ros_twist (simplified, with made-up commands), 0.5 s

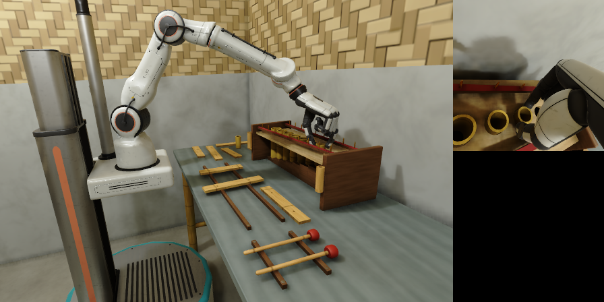R 716 -258 172, 2 -1 -100, 77 -63 2, 15, tips 20 41 176, 22 92 178, 9 64 89, -15 61 79, -31 59 72. Base. Camera 111 -1031 434, 28 91 -29, 95 -31 -4

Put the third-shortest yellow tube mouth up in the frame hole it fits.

twist: {linear: {x: 0.000, y: 0.000, z: 0.000}, angular: {x: 0.00, y: 0.00, z: 0.00}}
gripper: {position: 0.023}
thumb: {thumb_x: -0.002, thumb_y: -0.022, thumb_z: 0.003}
index: {index_x: -0.002, index_y: 0.023, index_z: 0.003}
middle: {middle_x: 0.000, middle_y: 0.000, middle_z: 0.000}
ring: {ring_x: 0.000, ring_y: 0.000, ring_z: 0.000}
little: {little_x: 0.000, little_y: 0.000, little_z: 0.000}
cmd_vel: {linear: {x: 0.000, y: 0.000}, angular: {z: 0.000}}
